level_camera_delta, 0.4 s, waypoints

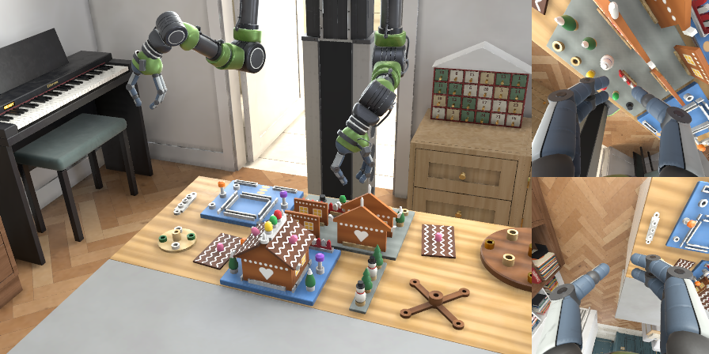R -399 629 1669, -15 98 -14, 98 13 -18, 29, tips 0 -24 145, 12 23 146, -12 23 146. L 188 805 1451, 0 100 1, -96 1 -28, 31, tips 0 25 145, 12 -23 147, -12 -23 146. Base. Camera 951, -3 48 88, 100 7 0

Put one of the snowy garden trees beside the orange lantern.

R500500500500500500501t500500500i500500500m500500500 L616509456499500500499t500500500i500499500m500499500 B500500500
